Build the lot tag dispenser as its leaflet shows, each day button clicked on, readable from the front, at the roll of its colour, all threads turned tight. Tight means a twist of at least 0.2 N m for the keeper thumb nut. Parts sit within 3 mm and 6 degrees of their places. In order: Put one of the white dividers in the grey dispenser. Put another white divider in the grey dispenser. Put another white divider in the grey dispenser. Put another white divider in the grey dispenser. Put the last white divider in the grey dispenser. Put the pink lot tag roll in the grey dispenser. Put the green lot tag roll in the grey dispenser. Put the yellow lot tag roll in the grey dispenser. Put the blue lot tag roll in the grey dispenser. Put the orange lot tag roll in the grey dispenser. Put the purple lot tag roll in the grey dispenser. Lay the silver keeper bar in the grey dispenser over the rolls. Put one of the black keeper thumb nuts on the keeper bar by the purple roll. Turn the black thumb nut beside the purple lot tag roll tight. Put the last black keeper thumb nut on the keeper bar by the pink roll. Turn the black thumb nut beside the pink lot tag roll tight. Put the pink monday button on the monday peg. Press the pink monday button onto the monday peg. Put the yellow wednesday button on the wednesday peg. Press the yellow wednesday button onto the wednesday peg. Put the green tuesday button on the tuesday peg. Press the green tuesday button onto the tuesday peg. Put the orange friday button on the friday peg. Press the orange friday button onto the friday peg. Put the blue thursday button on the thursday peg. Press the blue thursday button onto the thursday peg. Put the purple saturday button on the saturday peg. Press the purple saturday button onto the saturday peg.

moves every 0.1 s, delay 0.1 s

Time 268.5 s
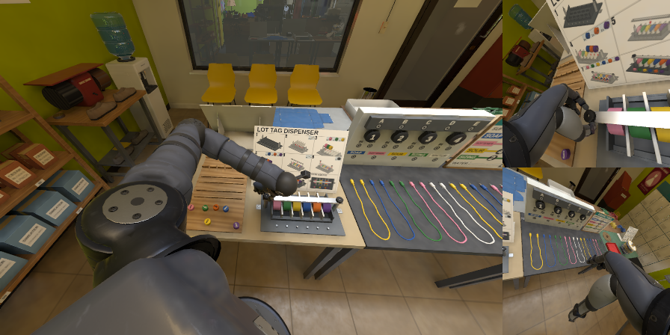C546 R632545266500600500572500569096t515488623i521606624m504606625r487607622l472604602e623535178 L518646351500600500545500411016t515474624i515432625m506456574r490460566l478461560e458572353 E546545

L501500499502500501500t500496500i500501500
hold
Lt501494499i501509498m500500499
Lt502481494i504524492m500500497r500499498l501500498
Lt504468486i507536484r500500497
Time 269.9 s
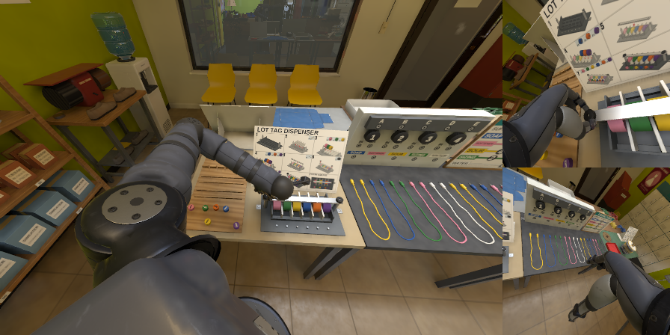C546 R632545266500600500572500569096t515488623i521606624m504606625r487607622l472604602e623535178 L518647351498600502529503404009t518469624i515435625m506456566r491460558l479460553e457572353 E546545

L501500500500516499500t500465484m500499498
L501500500500516500500r499499499l500499499
L502500500500516500500
L502500500500515500500e488491500
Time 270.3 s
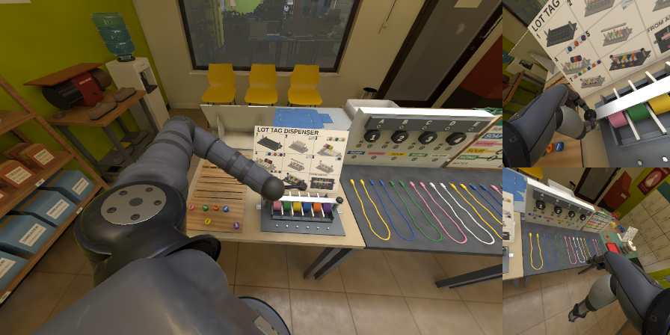C546 R632545266500600500572500569096t515488623i521606624m504606625r487607622l472604602e623535178 L518647351499600503507503400009t520469624i515435625m506455563r490459557l478459552e451570352 E546545

L502500500500515499500t497465484i507538481r500498499
L502500500500516499500
L502500500500516500500
L502500500500516500500
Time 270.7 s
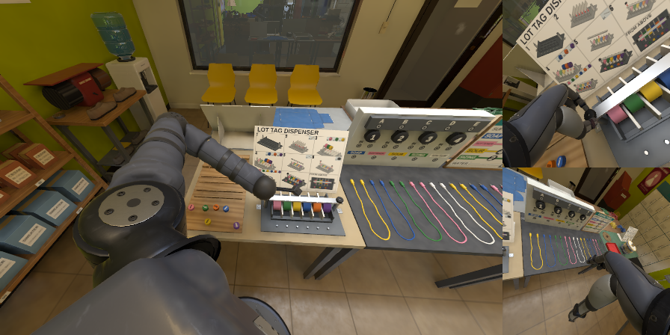C546 R632545266500600500572500569096t515488623i521606624m504606625r487607622l472604602e623535178 L518647351500600503485503401009t521469624i515435625m506455563r490457556l478458551e446567351 E546545

L502500500500515499500t495466484
L502500500500510499500
hold
L502500499500502500500t493466484
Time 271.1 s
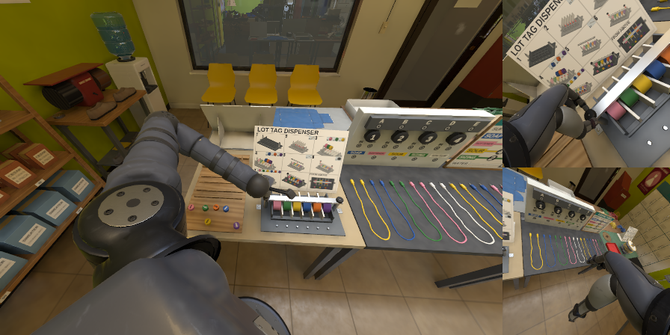C546 R632545266500600500572500569096t515488623i521606624m504606625r487607622l472604602e623535178 L518647351500600503470503405009t522469624i515435625m506455563r490457556l478458551e440565350 E546545

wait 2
Lt492466484
Lt497474490i505530487
L502499500t497491497i502511497
L502498500t500501500i500499500
L503497499t499502500i499498500
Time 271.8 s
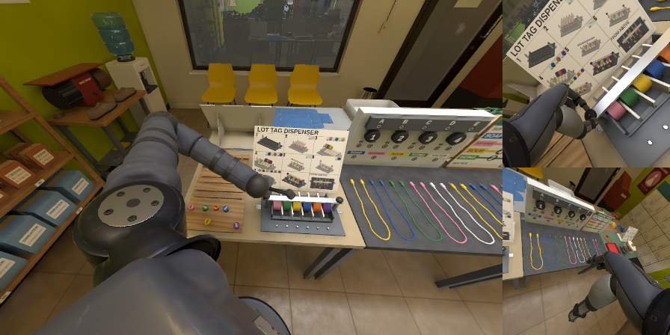C546 R632545266500600500572500569096t515488623i521606624m504606625r487607622l472604602e623535178 L517647351500600503469503405010t523470624i516435625m506455563r490457556l478458551e440565350 E546545

L501495500t499503500i500497500
L492491501500499500500t500503500i500496500
L481488503500497500500t497507500i500495500m500501505r500502504l500501501
L466494506500494500500t495506500i500497500m500500506r500501503l501502505
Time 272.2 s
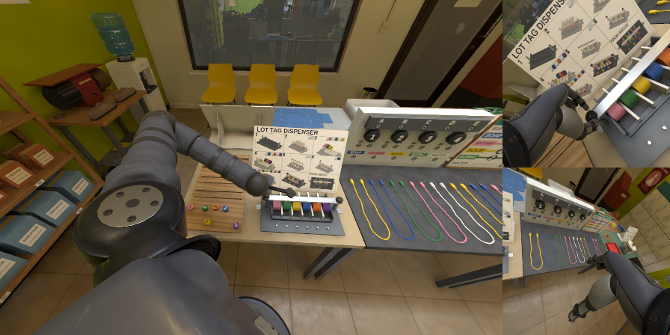C546 R632545266500600500572500569096t515488623i521606624m504606625r487607622l472604602e623535178 L516644351500600503469503405015t522473624i515431625m506455563r490457556l478458551e438564349 E546545

L456503509499491500500t495504500m500500506r500502507l500501504
L451509508499490500500t496502500m500500506r500500504l500501503
L450511507499490500500m500500502r500500504l500500502
L450511504500491500500m500500502r500500502
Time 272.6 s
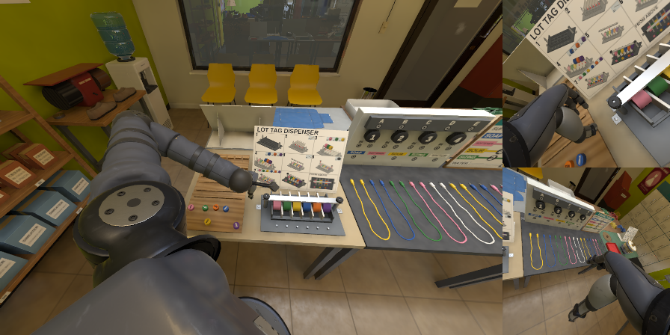C546 R632545266500600500572500569096t515488623i521606624m504606625r487607622l472604602e623535178 L500644354500600502480502402022t517478624i515428625m506456570r490459562l478460555e423561343 E546545

L450511501500491500500m500500502r500500502l501500502
L450511498499491500500m500500502r500500502
L450510497499491500500m500500502r500500502l500500502
L450510496500491500500r500501501e475488475
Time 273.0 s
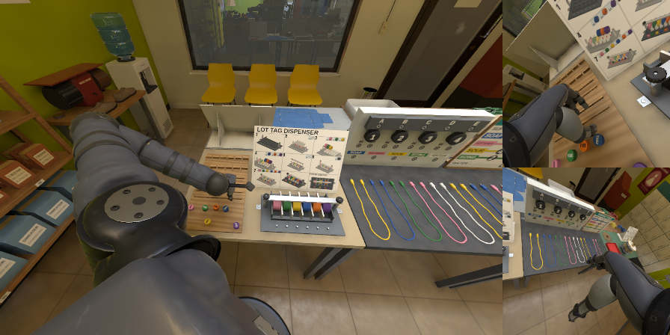C546 R632545266500600500572500569096t515488623i521606624m504606625r487607622l472604602e623535178 L478649355500600501493501400022t516479624i515428625m506456573r490459565l479460558e409557332 E546545

L450510494500491501500m500500501r500501501e477490474
L451510492500491501500
L451510492499491500500l501501501
L452511491499491500500
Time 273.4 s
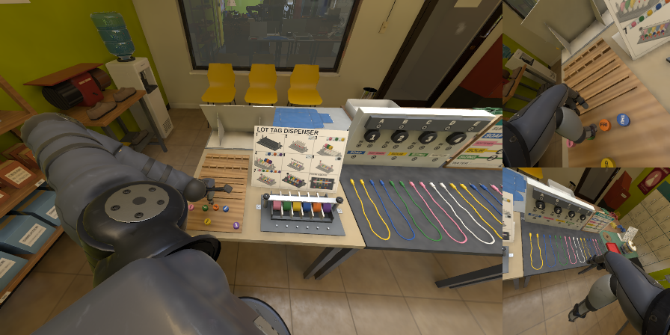C546 R632545266500600500572500569096t515488623i521606624m504606625r487607622l472604602e623535178 L457654353499600501507501400022t516479624i515428625m506456574r490460566l478460559e399552321 E546545

L455512492500492500500e493488487
L464514494500494500500e499491497
L473516496499495500500e505495507
L485516498e509500514
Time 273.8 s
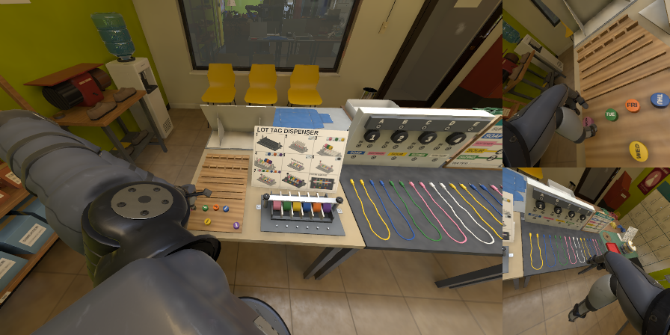C546 R632545266500600500572500569096t515488623i521606624m504606625r487607622l472604602e623535178 L438659349500600500518500402022t516479624i515428625m506456574r490460566l479461560e396547315 E546545

L494514499
L499509500
hold
hold
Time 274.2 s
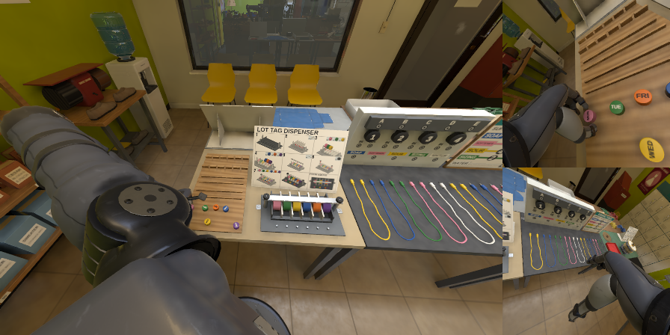C546 R632545266500600500572500569096t515488623i521606624m504606625r487607622l472604602e623535178 L434665349500600499520499402022t516479624i515428625m506456574r490460566l479461560e398548320 E546545

L500499499
hold
hold
hold
Lt499493500i500508500
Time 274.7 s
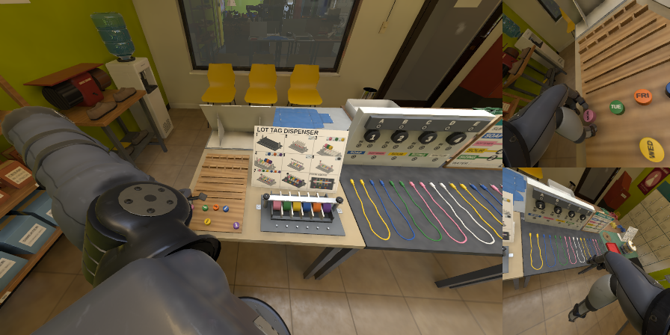C546 R632545266500600500572500569096t515488623i521606624m504606625r487607622l472604602e623535178 L434665349500600499520499402022t516479624i515428625m506456574r490460566l479461560e399548320 E546545

Lt499489500i500512500
Lt500489500
Lt500497501
Lt501499499i501505498
